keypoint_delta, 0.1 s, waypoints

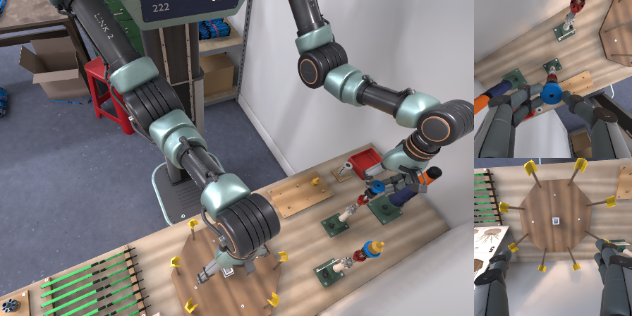R 47 595 134, 0 100 0, 90 0 45, 126, tips 0 -75 146, 12 74 147, -12 74 147. L 412 558 322, 1 100 0, -100 1 6, 27, tips 0 21 145, 12 -23 146, -12 -22 146. Base. Camera 1633, 7 82 56, 100 -9 0

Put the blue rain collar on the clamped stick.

R500500500500500500500500500 L500510501514500496485500498t500490497i500507498m500507497 B500500500
